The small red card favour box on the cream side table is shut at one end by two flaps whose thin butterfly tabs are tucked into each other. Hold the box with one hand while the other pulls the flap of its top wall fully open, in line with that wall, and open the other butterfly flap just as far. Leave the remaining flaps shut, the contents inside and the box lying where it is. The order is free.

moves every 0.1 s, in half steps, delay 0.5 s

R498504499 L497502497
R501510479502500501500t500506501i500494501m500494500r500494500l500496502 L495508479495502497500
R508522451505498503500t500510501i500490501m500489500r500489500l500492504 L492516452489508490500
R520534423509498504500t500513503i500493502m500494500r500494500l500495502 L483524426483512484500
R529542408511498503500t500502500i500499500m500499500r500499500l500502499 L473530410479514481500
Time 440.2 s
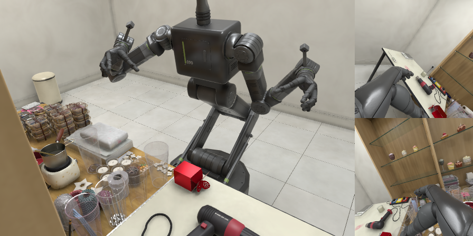C529 R443572484549545425427475437096t515488623i521606624m504606625r487607622l472604602e407610586 L589594456414527457457504590096t515512623i521394624m504394625r487393622l472396602e594643541

R536546404511498503500t500501500i500499500m500499500r500498500l500501500 L462530404476514479500
R539550410512496505500t500515501i500492501m500494500l500498501 L452526409477512481500e479514439
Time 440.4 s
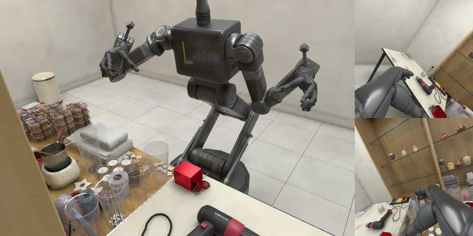C529 R443573483549545425427475437096t515489623i521604625m504605625r487605622l472603603e407610585 L589594455414527457457506590096t515512623i521394624m504394625r487393622l472396602e594643540

R545550415512496505500t500500499i500500499m500497500r500498500l500502499 L441524414477512481500e473512441
R550552419512498505500t500506500i500498500m500498500r500499500l500499500 L433522420479512481500e472510447
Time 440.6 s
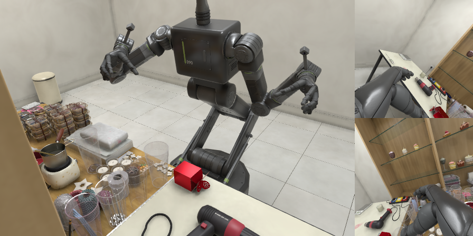C529 R444575478549547427427475436087t515496624i521597626m504598625r488599622l472599605e407611582 L588596450413529459460511591096t515512623i521394624m504394625r487393622l472396602e594644538

R561554439512498507500t501517499i500491500m500495500l500498501 L426518426479512481500
R578558466514496507500t500495500i500501500m500501500 L420516429476512479500
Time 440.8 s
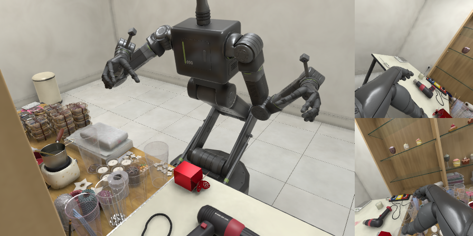C529 R449581466549551430428478434085t515498625i521597626m504599625r487599622l472601604e411612569 L584600438413532462468523592096t515512623i521394624m504394625r487393622l472396602e593646527

R581556476516496506500t500490499 L416514437476512479500
R578556466516496506500e536494446 L411512442476514479500
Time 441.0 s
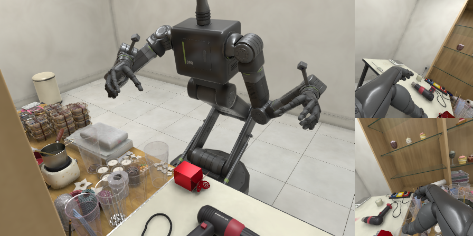C529 R453586457549555433430479432072t515506626i521593626m504594625r488596622l472599605e414613561 L578602430414535463474533591096t515512623i521394624m504394625r487393622l472396602e590647520

R567554446516496508500m500501500e520464439 L409510449476514479500
R562558433516496506500e512438433 L406510453476514479500
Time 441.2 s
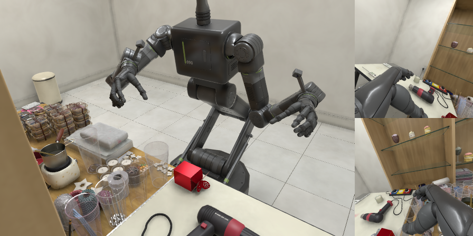C529 R460591450549559436431481430069t515508625i521592626m504594625r488596622l472599605e418614554 L571604422415538464481541589096t515512623i521394624m504394625r487393622l472396602e587648514

R558556428514496507500e515426430 L406510462474514480500
R558558428514496507500e528424429 L410510469474516480500
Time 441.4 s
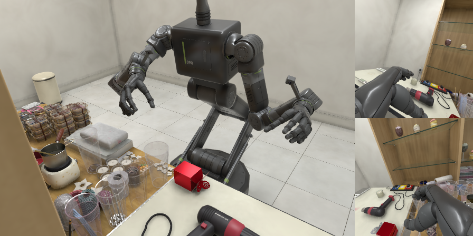C529 R469597448548564440433483428075t515504626i521593626m504594625r488596622l472597606e422615549 L562605415416541465489550586096t515512623i521394624m504394625r487393622l472396602e585648509

R558560428516496506500e546438429 L413510481474516480500
R556562428516496506500e560450434 L416508494476514479500
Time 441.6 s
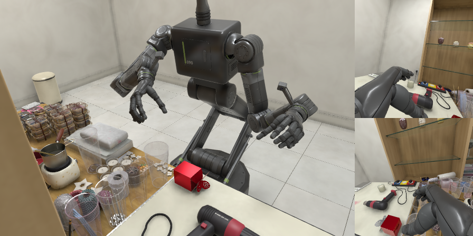C529 R474601445548567443434485427081t515499625i521595626m504595625r488596622l472597606e424614546 L556606411417543466495556583096t515512623i521394624m504394625r487393622l472396602e584648507

R553560433514496505500e561452439 L422512501479512481500
R545554441512496505500e559448448 L434514498479512483500
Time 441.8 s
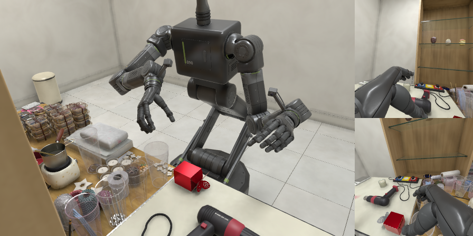C529 R482609436546572449435488425082t515498624i521595626m504595625r488596622l472597606e426604535 L544608406419547466506564576096t515512623i521394624m504394625r487393622l472396602e579648500

R536548454511498503500e553456458 L448520490482512486500
R526538465507498502500e546472470 L461522483487508489500
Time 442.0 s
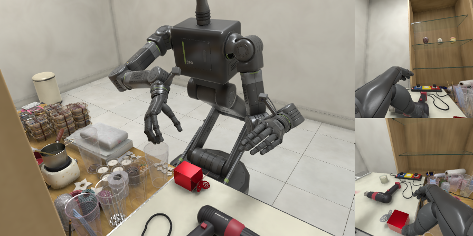C529 R487613430545575452436490424082t515498624i521595626m504595625r488596622l472597606e428601532 L537608404420549467513569571096t515512623i521394624m504394625r487393622l472396602e578648499

R515526478504500501500 L475518484492504492500
R505512488
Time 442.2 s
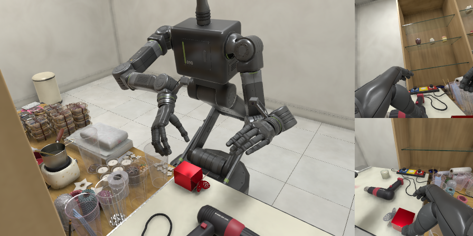C529 R493620423544579457438492422082t515498624i521595626m504595625r488596622l472597606e434596525 L529609404422552466521573564096t515512623i521394624m504394625r487393622l472396602e576647496

L496504499
hold
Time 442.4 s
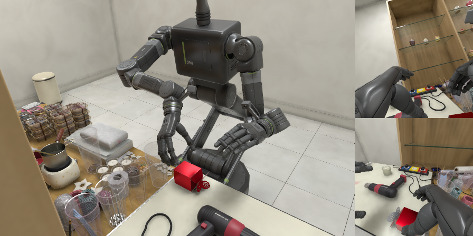C529 R498626417543582462439495421082t515498624i521595626m504595625r488596622l472597606e443588517 L522611403424555466530577557096t515512623i521394624m504394625r487393622l472396602e574647494

hold
hold
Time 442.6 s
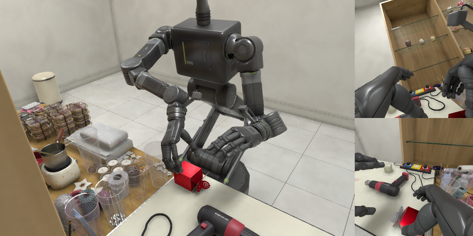C529 R500629415543583463439496421082t515498624i521595626m504595625r488596622l472597606e447587515 L519613401425556465533578553096t515512623i521394624m504394625r487393622l472396602e574647493

hold
R497504497 L498504499
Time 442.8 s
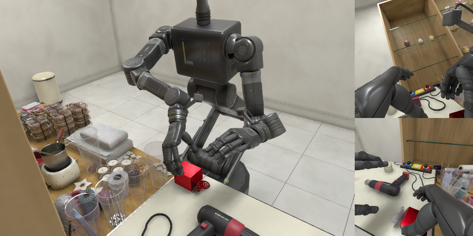C529 R500629414542583463439496421082t515498624i521595626m504595625r488596622l472597606e447587515 L519613401425556465533578553096t515512623i521394624m504394625r487393622l472396602e574646493

R495506495 L496504499
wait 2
L498502499
hold
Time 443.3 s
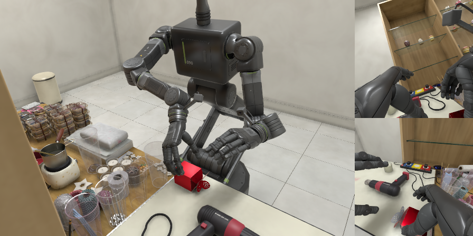C529 R500629414542583463439496421082t515498624i521595626m504595625r488596622l472597606e447588515 L519613401425556465533578553096t515512623i521394624m504394625r487393622l472396602e574647493

R498502500t500504500i500498500m500497500r500497500 L494502501
R498498509t500505500i500497500m500495500r500495500l500499501 L483502515500498500500
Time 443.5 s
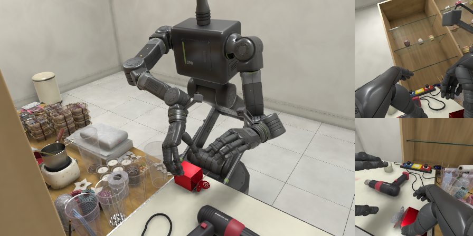C529 R500629414542583463439496421082t515498624i521595626m504595625r488596622l472597606e447588515 L519614401425556465533578553096t515512623i521394624m504394625r487393622l472396602e574647493

R500500515t500505500i500497500m500495500r500495500 L470502528500496500500e502510534
R500512510t500505500i500497500m500495500r500495500l501498501 L462510530500494500500e512510538
R502530500t500505500i500497500m500495500r500495500l501495502 L462520522500494500500e519508536
R504542493500498500500t500505500i500497500m500495500r500495500l500495502 L466528513500494500500e522504532
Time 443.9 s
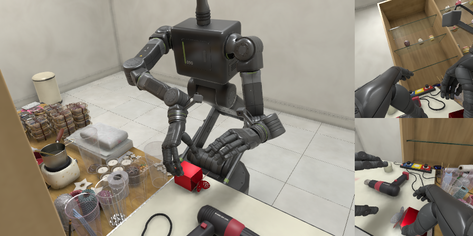C529 R500629414542583463439496421080t515499624i521595626m504595625r488595622l472597606e447588515 L519614401425556465533578553096t515512623i521394624m504394625r487393622l472396602e574647493

R502544493t500504500i500497500m500495500r500495500 L471526507500494500500e525502527
R501540496t500504500i500497500m500495500r500495500l500495501 L479524505500494500500e524502521
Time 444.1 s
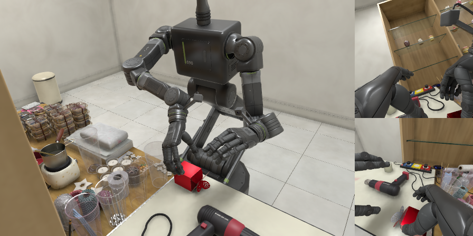C529 R500629415542583463439496421075t515502624i521593626m504592625r488592622l472597606e447588515 L517614403425556464533578553096t515512623i521394624m504394625r487393622l472396602e573647494

R500530498t500504500i500497500m500495500r500495500l500496500 L486518501e520500516
R500520498t500504500i500497500m500495500r500495500l500496500 L494512500e517500510
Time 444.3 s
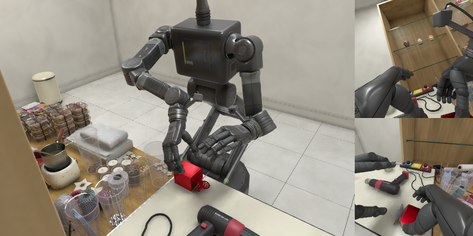C529 R500631416542583463439496421069t515506624i521591626m504588625r488589622l473594608e446589515 L513615407426556462531578554096t515512623i521394624m504394625r487393622l472396602e574648498

R498512499t500499500i500497500m500499500r500495500l500496500
Ri500496500r500495500l500495500
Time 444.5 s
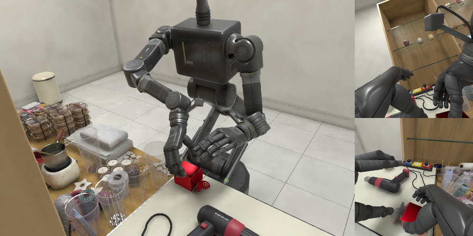C529 R501636416543583464440496420063t515508624i521589626m504585625r488585622l472590609e448591516 L510618407427556460530578555096t515512623i521394624m504394625r487393622l472396602e576648500

Rr499500500
Ri500496500r500501500l500496500
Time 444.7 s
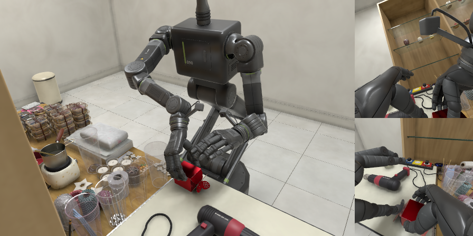C529 R501639416543583464440496420059t515510624i521587626m504582625r488582622l473586610e449593516 L509620408428556459529578555096t515512623i521394624m504394625r487393622l472396602e577648501

Ri500496500m500501500l500496500
Ri500496500l500496500
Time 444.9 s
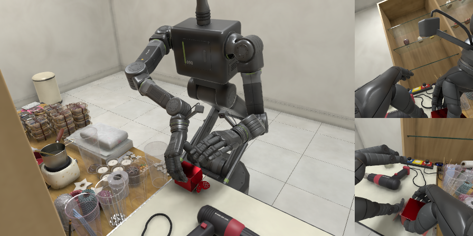C529 R501640416543583464440496420058t516510624i521585626m504581626r488580622l472584609e449593516 L509620408428556460529578555096t515512623i521394624m504394625r487393622l472396602e578648501

R499502496t500504500i500499500m500499500l500499500
Rt500508500i500498500m500497500r500499500l500501500
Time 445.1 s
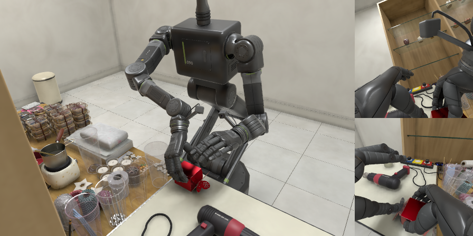C529 R501640416543583464440496420058t516509624i521583626m504581625r487579622l473580609e449593516 L509620408428556460529578555096t515512623i521394624m504394625r487393622l472396602e578648501

hold
Ri500496499l500499500
Rt500507499i500495499m500497499 L495508497
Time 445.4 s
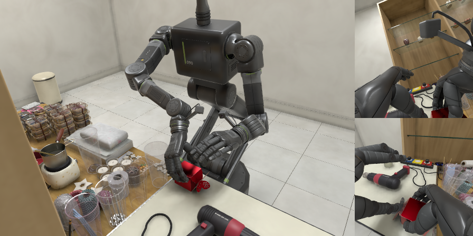C529 R501640416543583464440496420058t516509624i521581626m504582625r488580622l472578609e449593516 L509620408428556460529578555096t515512623i521394624m504394625r487393622l472396602e578648501

L490518492
Rt500507500i500496500 L488526486
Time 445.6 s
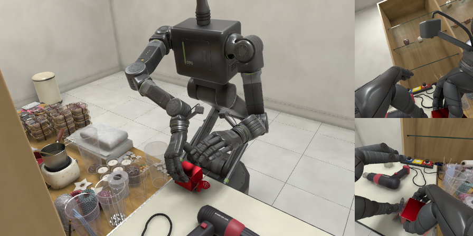C529 R501640415543583464440496420057t516509624i521581626m504581625r488580622l472577609e449593516 L509620408428556459529578555096t515512623i521394624m504394625r487393622l472396602e578648501

L490528484
L498524484
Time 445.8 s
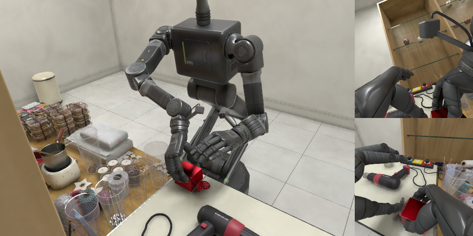C529 R501640415543583464440496420056t516510625i521581626m504581626r488579622l472578609e449593516 L509620408428556459529578555096t515512623i521394624m504394625r487393622l472396602e578648501

L510520481
L518518481
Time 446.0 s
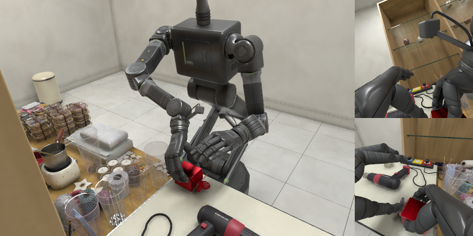C529 R501640415543583464440496420055t516510624i521581625m504580625r488579622l472577609e449593516 L509620408428556459529578555096t515512623i521394624m504394625r487393622l472396602e578648501

L520518481
L518520483
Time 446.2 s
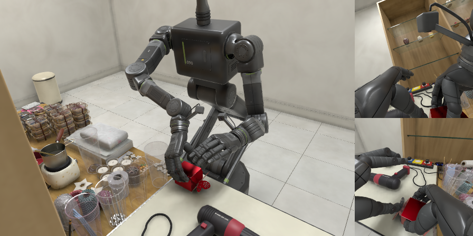C529 R501640415543583464440496420055t516510624i521581625m504580625r488579622l472577609e449593516 L508623407428556460529578555096t515512623i521394624m504394625r487393622l472396602e578648501

L516524483
L515528484
